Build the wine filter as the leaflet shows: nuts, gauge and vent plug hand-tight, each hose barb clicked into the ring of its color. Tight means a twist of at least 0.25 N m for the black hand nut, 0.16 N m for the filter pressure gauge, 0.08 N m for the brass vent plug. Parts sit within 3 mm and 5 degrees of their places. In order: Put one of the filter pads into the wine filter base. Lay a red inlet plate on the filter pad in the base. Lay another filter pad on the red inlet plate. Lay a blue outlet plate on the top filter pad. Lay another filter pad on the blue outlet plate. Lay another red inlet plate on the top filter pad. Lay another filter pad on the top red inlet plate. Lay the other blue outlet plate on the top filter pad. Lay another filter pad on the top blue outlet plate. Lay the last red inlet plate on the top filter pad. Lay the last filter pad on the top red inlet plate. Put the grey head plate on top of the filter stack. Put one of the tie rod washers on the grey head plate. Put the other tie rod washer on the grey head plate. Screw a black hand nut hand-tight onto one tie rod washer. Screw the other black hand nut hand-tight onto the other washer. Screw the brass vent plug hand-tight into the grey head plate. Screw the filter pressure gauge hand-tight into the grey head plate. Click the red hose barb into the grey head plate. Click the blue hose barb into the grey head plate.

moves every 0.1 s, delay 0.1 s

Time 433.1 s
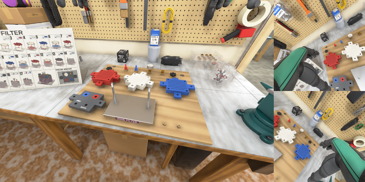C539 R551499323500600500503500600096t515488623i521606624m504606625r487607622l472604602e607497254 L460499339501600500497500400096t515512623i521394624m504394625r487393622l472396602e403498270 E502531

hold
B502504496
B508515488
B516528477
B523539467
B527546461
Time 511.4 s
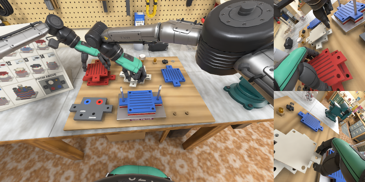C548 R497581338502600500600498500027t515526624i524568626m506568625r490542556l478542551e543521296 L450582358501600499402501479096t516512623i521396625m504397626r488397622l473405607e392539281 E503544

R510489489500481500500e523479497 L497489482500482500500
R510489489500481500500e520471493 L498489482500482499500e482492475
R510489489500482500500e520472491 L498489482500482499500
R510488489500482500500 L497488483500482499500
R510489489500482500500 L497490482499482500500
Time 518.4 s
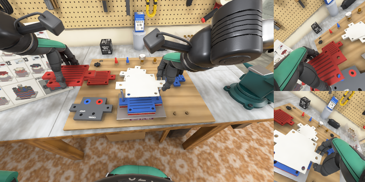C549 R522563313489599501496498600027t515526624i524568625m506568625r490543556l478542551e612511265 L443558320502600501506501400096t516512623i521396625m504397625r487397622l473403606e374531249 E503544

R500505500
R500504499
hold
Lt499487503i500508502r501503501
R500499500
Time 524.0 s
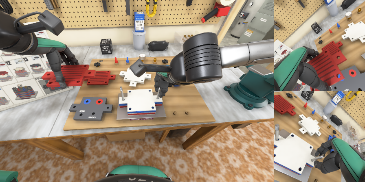C549 R521574313500600500496500600012t515533624i523560625m506560625r490540566l479539560e606510273 L443558320502600501506501400096t516512623i521396625m503397625r487397622l473403606e374531249 E503544

R500500500
hold
Rt500496500i500504500m500504500
R500497500t500491500i500509500m500509500
R500495500
R500494500
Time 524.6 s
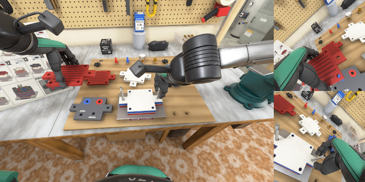C549 R521574313500600500496500600024t515528624i523566625m507566625r490540566l479539560e606510273 L443558320502600501506501400096t516512623i521396625m503397625r487397622l473403606e374531249 E503544

R500494500
hold
R500497500
R501492500
R501484500 L502499500
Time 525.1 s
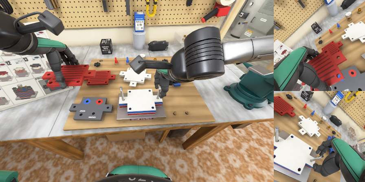C549 R521572313500600500496500600030t515524624i523569625m507569625r490540566l479539560e606510272 L443558320502600501506501400096t516512623i521396625m503397625r487397622l473403606e374531249 E503544

R501474500 L509499498
R505468501 L518499497
R520473507 L531499496
R535482512 L542500495
R545492515e528515468 L550500493e524485547
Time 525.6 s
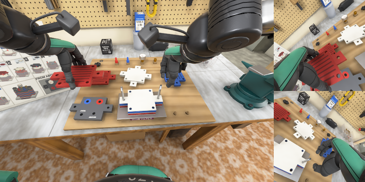C549 R527559315500600500496500600030t515524624i523569625m507569625r490540566l479539560e610508267 L454557319502600501506501400096t516512623i521396625m503397625r487397622l473403606e377530257 E503544

R548498516500499500500 L554499493t499487503m500503501r500502500e531481549
R547500515 L555498493e537482550
R545501515500499500500 L555499492
R541501514 L554499493
R535501511 L553499493500500499500
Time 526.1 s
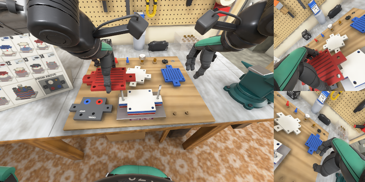C549 R551558323500600500494500600030t515524624i523569625m507569625r490540566l479539560e622518250 L482558315502600501506501400096t515512623i521396625m503397625r487397622l473403606e395522283 E503544

R526500508 L550499493
R517500506 L543500494e543482518
R508500503 L529503496e529481508
L516504497e516488503
L507502498e508497502
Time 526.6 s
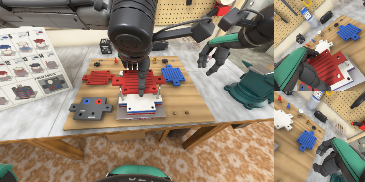C549 R562558326500600500494500600030t515524624i523569625m507569625r490540566l479539560e625523244 L504558312502600501507500400096t515512623i521396625m503397625r487397622l473403606e418514296 E503544

Le502501501
hold
hold
L500502500
L499505500
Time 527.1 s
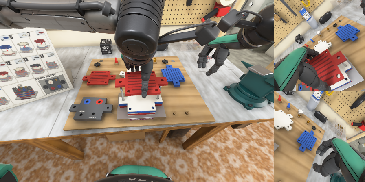C549 R562558327500600500494500600030t515524624i523569625m507569625r490540566l479539560e625523244 L505559311503600501506500400096t515512623i521396625m503397625r487397622l473403606e420514297 E503544

L499506500501500499500
L499506500
L500507499
L500506499
L500504500
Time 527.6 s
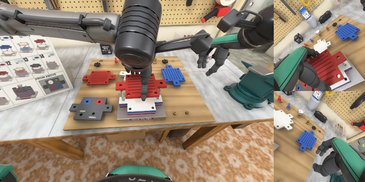C549 R562558327500600500494500600030t515524624i523569625m507569625r490540566l479539560e626523244 L505563311504600501506501400096t515512623i521396625m503397625r487397622l473403606e419516297 E503544

L500501500
hold
hold
L500505499499501499500
L500512499
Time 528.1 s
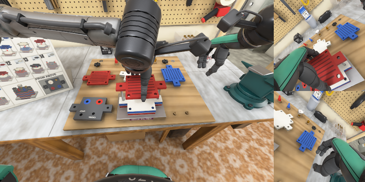C549 R562558327500600500494500600030t515524624i523569625m507569625r490540566l479539560e626523244 L505564311504600501506501400096t515512623i521396625m503397625r487397622l473403606e419516297 E503544

L499519499500501499500
L499523500
L500525500e500508502
L500525500t500490502i500506502m501502500
L500520500t500497501i500502501m500501500r500501500l500499500
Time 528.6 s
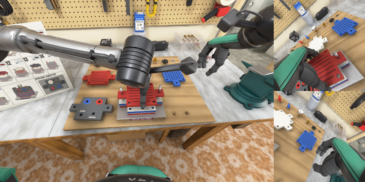C549 R562558326500600500494500600030t515524624i523569625m507569625r490540566l479539560e626523244 L505575311505600501505500400096t515512623i521396625m503397625r487397622l473403606e419521298 E503544

L500514499t500501500i500499500m500499500r500499500
L500507499t500501500m500498500r500498500
Lt500501500i500498499m500497500r500497500l500498499
Lt500502499i500497499m500497499r500497500l500498499
Lt500504498i500494497m500495498r500495498l500495497
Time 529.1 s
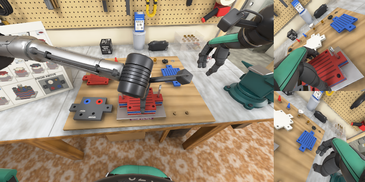C549 R562558327500600500494500600030t515524624i523569625m507569625r490540566l479539560e626523244 L505580311505600501505501400096t515515622i521395624m503394625r487394621l473402605e419524299 E503544

Lt500508496i500491495m500491495r500491495l500488492
Lt500505497i500494496m500493497
Li500495496l499492495
Li500496497r501499500
hold
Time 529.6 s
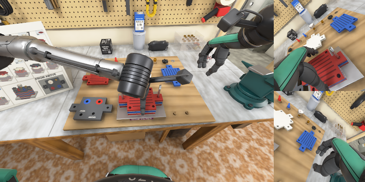C549 R562558327500600500494500600030t515524624i523569625m507569625r490540566l479539560e625523244 L505580311505600501505501400096t515521619i521388621m503385621r487385617l472388597e419524299 E503544

Lt500500499m501500499
R500498500 Lt500499500
R500492500
R497488502t500497500i500503500m500503500 L500499500
R487496508501501500500t500492500i500508500m500508500 L499492500
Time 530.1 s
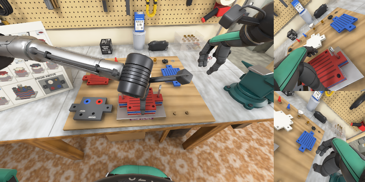C549 R562556327500600500494500600030t515524624i523569625m507569625r490540566l479539560e625522244 L505580311505600501505500400096t515520619i521386620m504385620r488385617l472388597e419524299 E503544

R476508514501503500500 L496486501
R467517520500505500500e483484535 L485483503
R463522523500506500500e478485540 L472483504500499501500
R461524523501506500500e474488541 L460484505499499502500
R461525522501506500500e471493541 L453486506499500502500
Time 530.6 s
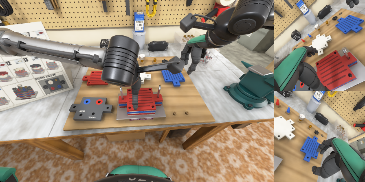C549 R546563336500600500502500600045t515517624i524577625m507577625r490540566l479539560e618516259 L497573312504600501506501400096t515520619i521386619m504385620r488385617l472388597e412521295 E503544

R462524522502505500500e468495539 L451485507500500502500
R462525523502505500500 L451486506500499503500
R462525523501506500500 L452486506
R463524523501506500500 L452485507499500501500
R466522521502505500500 L451485507
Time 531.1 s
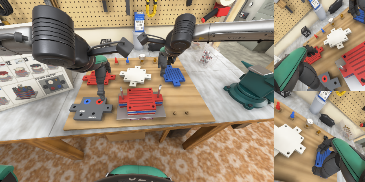C549 R526576348500600501512499599046t515516624i524577625m507577625r490540566l479539560e600514280 L470566316501600501506501400096t515520619i521386619m504385620r488385617l472388597e389523277 E503544

R471519518502504500500 L452486506
R481516511501503500500 L457487505
R492514505 L462489505
R499509502 L472491504
L482494503
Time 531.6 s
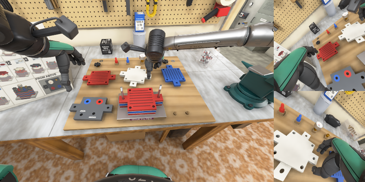C549 R515586355501600502517498598046t515516624i524577625m507577625r490540566l479539560e586518290 L447559320501600500506500400096t515520619i521386619m504385620r488385617l472388597e376529254 E503544

L491496502
hold
hold
hold
R500504502500499500500
R500509503
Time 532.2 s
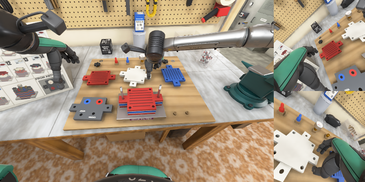C549 R515586355501600503517497598046t515516624i524577625m507577625r490540566l479539560e585519290 L443558320500600500506500400096t515520619i521386619m504385620r488385617l472388597e374530250 E503544

R500512502500499501500
R500511501
R500506500
hold
hold
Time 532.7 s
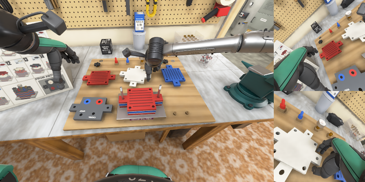C549 R515591356500600503516497599046t515516624i524577625m507577625r490540566l479539560e585521291 L443558320500600500506500400096t515520619i521386619m504385620r488385617l472388597e374530250 E503544

R500500500t500503500i500498500m500497500
Rt500509500i500492500m500492500
Rt500502500i500499500m500499500
Rt501506499i500498500m500498499r500500499l500500499
Rt500502500i500497500m500496500r499500500l501500500
Rt500503500m500495500l500500501
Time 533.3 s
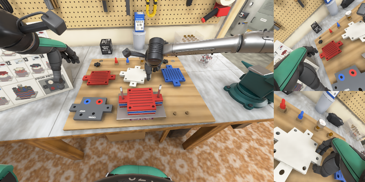C549 R515591356500600503516497599037t515522624i524574625m507573625r490540566l479539559e585521291 L443558320500600500506500400096t515520619i521386619m504385620r488385617l472388597e374530250 E503544

Rt500502500i500495500m500496500r500500501l500500501
Rt500501500i500499500m500499500
Rt500505499i500499499m500498499r500500499l500500499
Rt501510498i500496499m500496499r500500497l501500497
Rt501514497i499494499m499494498
Rt501512497r500500497l501501497
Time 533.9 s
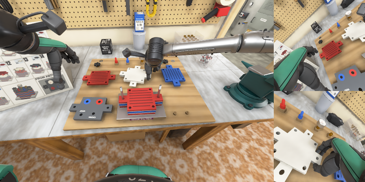C549 R515591356500600503516497599029t515525624i524569625m507569625r490540565l479539559e585521291 L443558320500600500506500400096t515520619i521386619m504385620r488385617l472388597e374530250 E503544

Rt501513497i499493499m500493498r500500497l501500497
Rm500492498r500500497l500500498
Rr500500497l500500498
Rr500501497l500500498
hold
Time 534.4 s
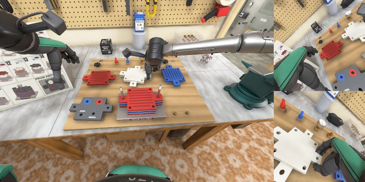C549 R515591356500600503516497599027t515526624i523568625m506568625r490540560l479540554e585521291 L443558320500600500506500400096t515520619i521386619m504385620r488385617l472388597e374530250 E503544

Rm500493498r500501498l500501498
hold
R500499500
R500496500r500501498l500501499
R500492500
R500487499
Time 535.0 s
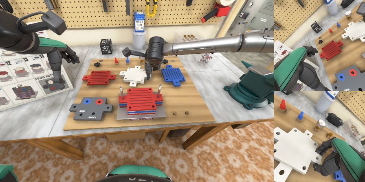C549 R515590356500600503516497599027t515526624i523568625m507568625r490541557l478541552e585521291 L443558320500600500506500400096t515520619i521386619m504385620r488385617l472388597e374530250 E503544

R500481498r499502499
R502473491500499500500
R503466482500497500500
R504466470500495501500e520481483 L500500499
R506469459500494502500
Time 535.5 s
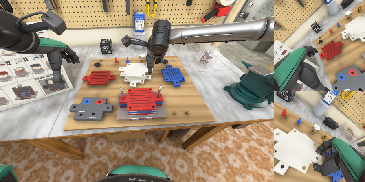C549 R516576351499600503513497599027t515526624i523568625m507568625r490543556l478541551e589516288 L443558320500600500506500400096t515520619i521386619m504385620r488385617l472388597e374530250 E503544

R507471453500493502500
R507472452500492502500
R506473453499492501500
R506473454499493501500
R506478456499493501500
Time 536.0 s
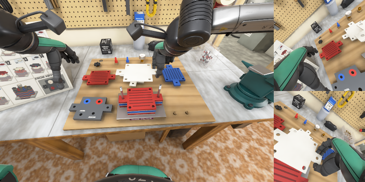C549 R519561326496600504500496600027t515526624i523568625m507568625r490543556l478541551e603509275 L443557320500600500506500400096t515520619i521386619m504385620r488385617l472388597e374530250 E503544

R506486462499493502500e517497477
R504500476e512500486
R501511489
R500511497
hold
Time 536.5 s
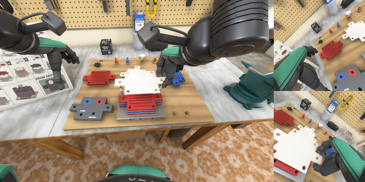C548 R521559313494600503493496600027t515526624i523568625m507568625r490543556l478541551e610509267 L443558320500600500506500400096t515520619i521386619m504385620r488385617l472388597e374530250 E503544

hold
hold
R500504499
R500508500
R500507500
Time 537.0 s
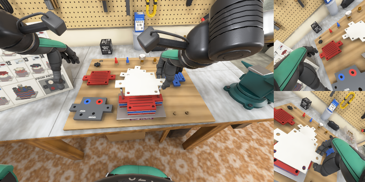C549 R521561312494600503493497600027t515526624i523568625m507568625r490543556l478541551e610510267 L443558320500600500506500400096t515520619i521386619m504385620r488385617l472388597e374530250 E503544

hold
hold
hold
R501502500
R501505501501500501500
R501506501
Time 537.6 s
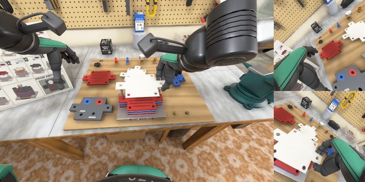C549 R521563313493600503493497600027t515526624i523568625m507568625r490543556l478541551e611510267 L443558320500600500506500400096t515520619i521386619m504385620r488385617l472388597e374530250 E503544

R500506500500500500500
hold
R500501500
hold
hold
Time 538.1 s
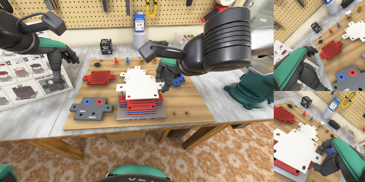C549 R522565313493600503493496600027t515526624i523568625m507568625r490543556l478541551e611512268 L443558320500600500506500400096t515520619i521386619m504385620r488385617l472388597e374530250 E503544

R499504500
R499510500t500513497
R499516499
R500520499
R500522500
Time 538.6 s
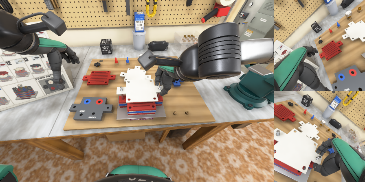C549 R521570313493600503493496600027t515526624i523568625m507568625r490543556l478541551e611513269 L443558320500600500506500400096t515520619i521386619m504385620r488385617l472388597e374530250 E503544

R500521500
R500516500
R500512499
R500506499
Rt500510498i500495499m500495498
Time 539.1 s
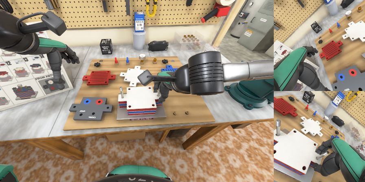C549 R521579313493600503493496600027t515526624i523568625m507568625r490543556l478541551e610517271 L443558320500600500506500400096t515520619i521386619m504385620r488385617l472388597e374530250 E503544

Rt500503500i500498500m500498500
Rt500499500i500501500m500501500
Rt500499500i500501500m500502500
Rt500499500i500502500m500502500
Rt500498500i500503500m500503500
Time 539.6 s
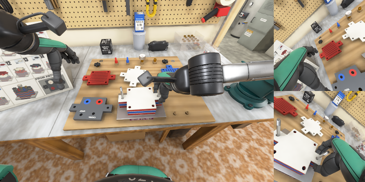C549 R521579313493600503493496600031t515524624i524570626m507570625r490543556l478541551e610517271 L443558320500600500506500400096t515520619i521386619m504385620r488385617l472388597e374530250 E503544

Rt500495500i500506500m500506500r500499501l500499501
Rt500493500i500507500m500507500l500499504
Rr500498506l500499503
Rr500499504l501499506
Rr500498507
